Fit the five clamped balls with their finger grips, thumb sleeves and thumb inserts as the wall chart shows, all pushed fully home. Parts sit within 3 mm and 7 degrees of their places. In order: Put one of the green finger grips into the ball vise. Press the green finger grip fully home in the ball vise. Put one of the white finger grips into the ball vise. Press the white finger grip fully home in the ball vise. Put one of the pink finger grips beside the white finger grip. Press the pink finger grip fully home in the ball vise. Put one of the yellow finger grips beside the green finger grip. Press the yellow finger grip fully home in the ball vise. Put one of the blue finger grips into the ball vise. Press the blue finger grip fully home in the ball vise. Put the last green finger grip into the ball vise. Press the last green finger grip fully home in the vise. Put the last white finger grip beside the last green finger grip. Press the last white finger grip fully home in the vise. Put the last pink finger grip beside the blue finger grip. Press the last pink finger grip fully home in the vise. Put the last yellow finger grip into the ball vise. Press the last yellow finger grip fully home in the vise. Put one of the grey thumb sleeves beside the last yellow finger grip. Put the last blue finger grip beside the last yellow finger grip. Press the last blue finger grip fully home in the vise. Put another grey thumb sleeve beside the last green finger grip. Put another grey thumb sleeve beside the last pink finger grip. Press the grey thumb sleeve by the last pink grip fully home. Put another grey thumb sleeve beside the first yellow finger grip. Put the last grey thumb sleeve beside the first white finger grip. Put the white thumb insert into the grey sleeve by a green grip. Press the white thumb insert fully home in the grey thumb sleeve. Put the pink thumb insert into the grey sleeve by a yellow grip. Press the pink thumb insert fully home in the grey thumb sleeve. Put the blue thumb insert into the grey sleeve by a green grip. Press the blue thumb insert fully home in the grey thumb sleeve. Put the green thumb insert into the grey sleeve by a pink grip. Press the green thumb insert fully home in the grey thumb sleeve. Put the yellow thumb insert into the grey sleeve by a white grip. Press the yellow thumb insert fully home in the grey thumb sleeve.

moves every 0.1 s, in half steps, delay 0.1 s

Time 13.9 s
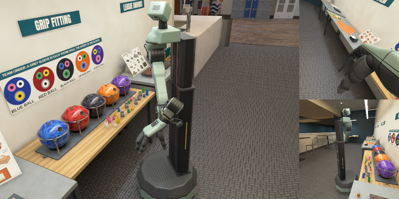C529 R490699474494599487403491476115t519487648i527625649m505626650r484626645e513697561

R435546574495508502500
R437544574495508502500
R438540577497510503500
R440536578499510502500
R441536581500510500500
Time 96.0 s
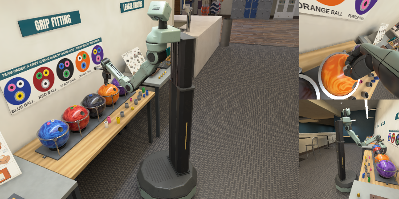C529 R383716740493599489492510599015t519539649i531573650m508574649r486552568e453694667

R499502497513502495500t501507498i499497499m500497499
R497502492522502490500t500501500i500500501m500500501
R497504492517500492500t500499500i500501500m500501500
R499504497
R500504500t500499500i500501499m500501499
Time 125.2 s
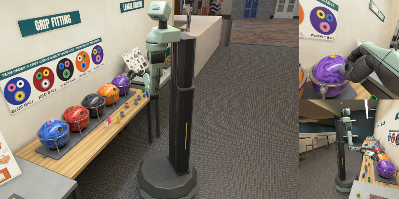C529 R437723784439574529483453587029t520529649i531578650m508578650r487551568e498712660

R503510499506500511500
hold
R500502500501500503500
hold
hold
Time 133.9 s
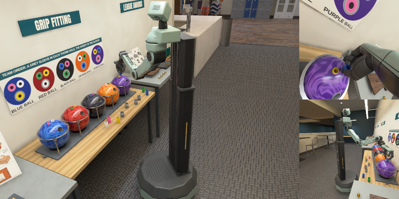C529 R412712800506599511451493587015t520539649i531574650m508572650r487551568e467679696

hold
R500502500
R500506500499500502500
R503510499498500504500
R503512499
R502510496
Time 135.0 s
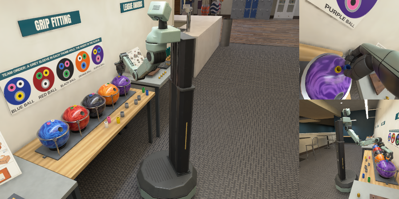C529 R412716799504599510451493587015t520539649i531574650m508572650r487551568e468680695

hold
hold
hold
hold
hold
R502502505489500506500t502509498i499495499m500496499r500501500
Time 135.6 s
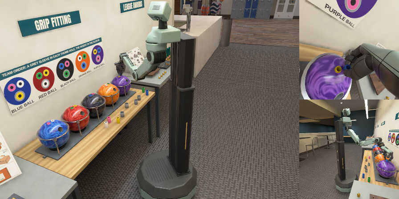C529 R412716799504599510451493587015t520539649i531574650m508572650r487551568e468680695

R504506511477500511500t500503500i500499500m500499500r500501500
R504510506483500508500t500499500i500501500m500501500r500499500
R504510502r500499500
Rt500499499m500501499
R499500497i500501500m500501500
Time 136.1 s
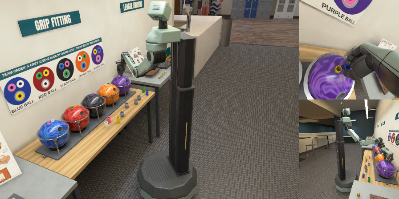C529 R413718800499600499451500587019t520537649i532575650m508574650r487551568e469675700

R500500500t500497500i500504500m500503500
Rm500504500
R501494503t500498500i500502500r500500502
R499488502r500499505
R493490510i499499500r500499506
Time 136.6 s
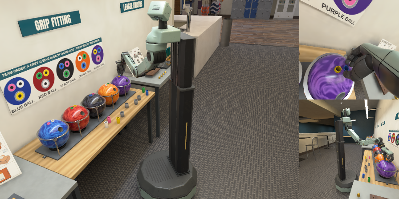C529 R413717801499600499452500587025t520534649i532579650m508578650r487550569e469675700

R488498516499500502500r500499507
R490506513r500499506
R496510505r500499505
R498508499
hold
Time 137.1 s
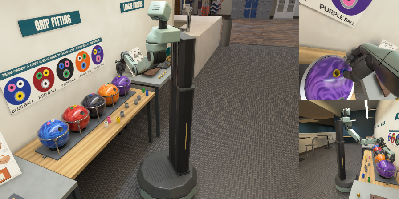C529 R411718803498600499452500587025t519534648i531578650m508578650r487548579e468671703

hold
Rt500500501
R503502497t500498501i500502500m500503500
R519492487t500494501i500506500m500506500
R540482476502500501500t500488500i500509500m500509500
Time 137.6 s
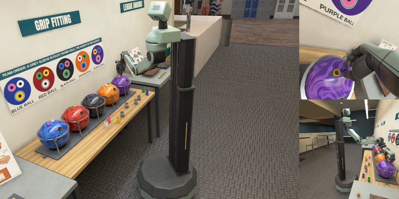C529 R413717802498600499452500587029t519532649i531580650m508581650r487548579e469673702

R558484465t500488500i500511500m500510500
R570494458502500501500m500508500
R577512452
R580528447
R580544442
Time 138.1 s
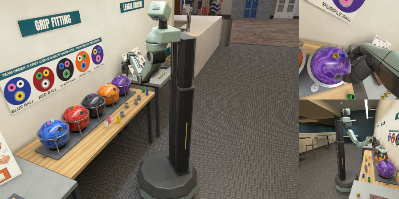C529 R432718790497600502452497587052t519521649i531591650m508592650r487548579e480691690

R575556442
R570564444
R565572446
R557580447499502497500
R550584448499500497500
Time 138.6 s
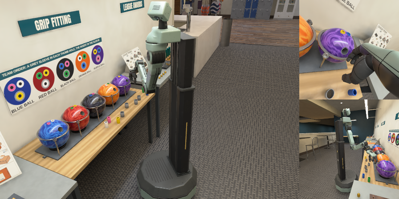C529 R450736775498600501452498588052t519520649i531591650m508592650r487548579e492707671

R544586452
R540588457497500497500
R531582466
R520566476
R509542486
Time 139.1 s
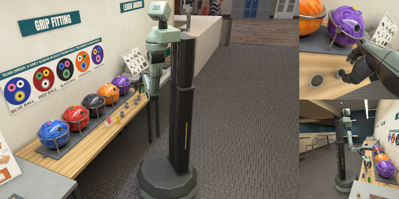C529 R459757765500600500452500588052t519520649i531591650m508592650r487548579e497713659

R503520495
hold
R500500500
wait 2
R500516500t500506500i500496500m500497500
R500530500t500508500i500494500m500495500
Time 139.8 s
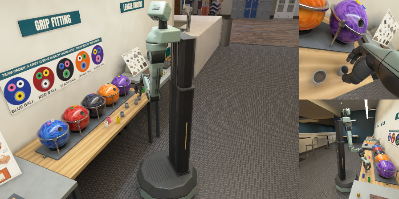C529 R460761764500600500452500588052t519520649i531591650m508592650r487548579e498714656

R501530498m500495500
R501522498t500506500i500494500m500495500
R500514500t500505500i500494500m500495500
Rt500505500i500494500m500495500
R500500500t500500499i500499500m500495500
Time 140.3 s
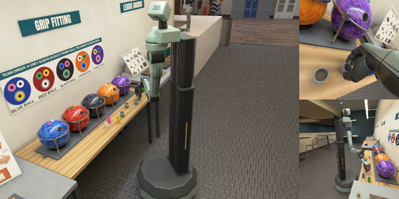C529 R460768764500600500452500588035t519530649i531583650m508584650r487548579e498714656

Rm500495500
Rt501504499i500497499m500499500
Rt501510499i500494499m500499499r500500499
Rt501511498r500500496
R500500500498498499500t501511498i499494499m500497499
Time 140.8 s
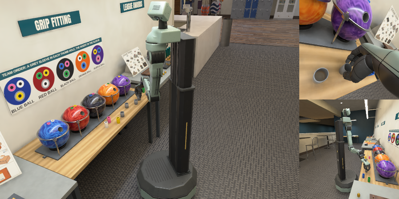C529 R460768764500600500452500588031t519531649i531581650m508581650r487548579e498714656

Rr500500496
R500500500500500500500i499493498r500500497
R501496498t501510498r500500497
R496478494502500501500t501511498r500501497
R488456488505496504500m500496499r500501497
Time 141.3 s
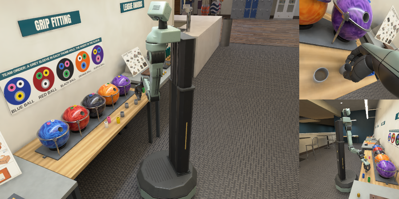C529 R460767763500600500451500587030t519532649i531581650m508581650r487548573e498714656

R471442473510490511500i499493499r500501497
R455438459514486517500t501512497i498492498m499496498r500501497
R447438449515484520500t501513497i498491498m499495498
R445440448516484523500r500501498
R444442450516484523500r499502499
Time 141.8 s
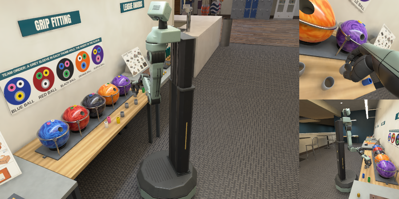C529 R450752755488599510444485581030t519532649i531581650m508581649r487550568e499717646

R444440450516482523500
R444440450515482525500
R442442449515482525500
R442444449518484524500
R439446450518484524500
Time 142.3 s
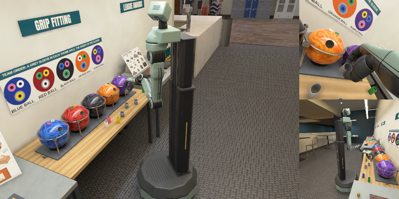C529 R432733740463590523437458566030t519532649i531581650m508580649r486552567e503719632

R439450452516482523500
R440456457514484522500
R447470471511488518500
R459488483508492512500
R477500494
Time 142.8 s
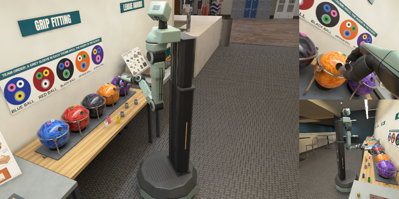C529 R416722730444578528439439550030t519532649i531581650m508580649r486552567e504719627

R489502499501498503500
hold
hold
hold
R497502501
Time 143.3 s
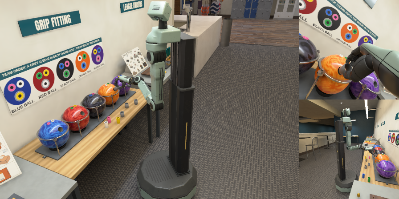C529 R413722729442577528440437549030t519532649i531581650m508580649r486552567e503719628

R495506502497498501500
R494506504497496503500
R493504506
R491504505501498503500
R492506503502498505500
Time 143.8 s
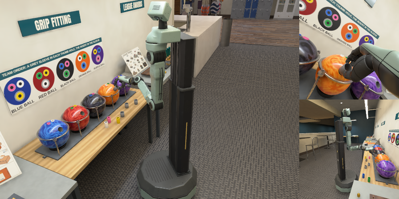C529 R411723730441576526440437548030t519532649i531581650m508580649r486552567e503719629

R496508500504500511500
R500510500506500511500
R500506500505500509500
hold
hold
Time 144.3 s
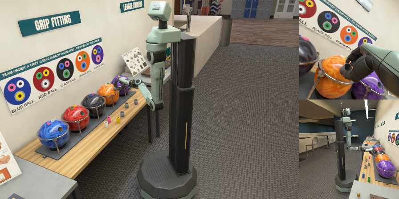C529 R411725730435571528444431546030t519532649i531581650m508580649r486552567e503719628

hold
R496510500505500509500t501508499i499495499m500498500
R490522502509500519500t500501500i500499500m500499500
R489526506509500519500t500499500i500501500m500501500
R485522509i500501500
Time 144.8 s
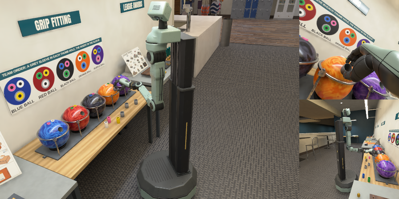C529 R409728731429563531451424543032t519530649i531581650m508580650r486552567e504719627

R483518508i500501500m500502500
Rt500499500i500501500
R499500502t500497500i500504500m500503500
Ri500503500m500504500
Rm500502500r500499503
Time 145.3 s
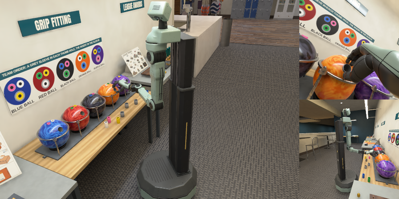C529 R406730732428561532453422542037t518528649i531585650m508584649r486552567e503719629

R503498499r500499506
R502492501t501500500r500499506
R493484506r501499506
R487482509r501498505
R488492508i500499500r500498505
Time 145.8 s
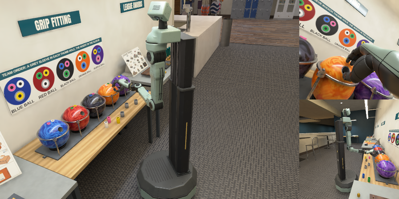C529 R406728733428561532453423542039t519527649i531586650m508585649r486550575e503719629

R491502505
hold
Rt500502499r500500501
hold
hold
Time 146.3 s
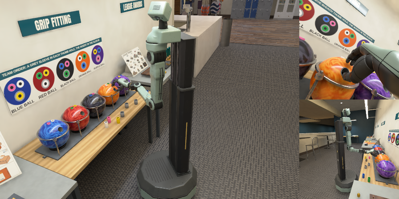C529 R405727734428562531452423542040t519526649i531585650m508585649r486549579e502719631

R515504500498500495500t500499500i500503499m501503500
R535506501497500488500t500495500i500507499m501507500
R551516504492498479500
R558528507488498473500i500504500
R562534513487498470500
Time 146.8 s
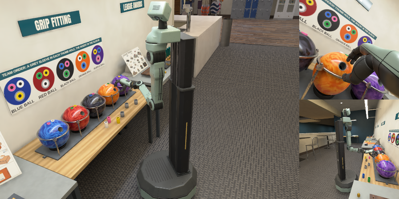C529 R414731734436572528443431545050t519522648i531591649m509591649r486549580e503719630

R561538515486498467500
R559538516487498465500
R557538515487498465500
R555540514486498467500
R555540514486496467500
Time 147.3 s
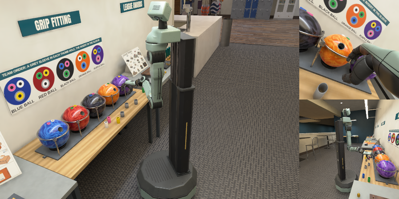C529 R431743738461590516425458550051t519521648i531592650m509592649r486549580e502719635

R555540514487496465500
R552542515487498465500
R550542512488498468500
R545540512489498471500
R535538510491498476500
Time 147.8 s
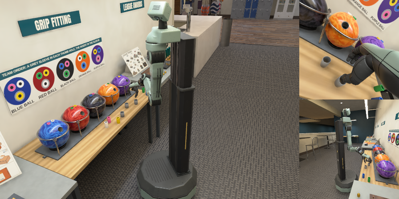C529 R449756741492600503415492552051t519521648i531592650m509592649r486549580e500717646

R523534506494498484500
R510522502
R502508501
R500502500501500498500
hold
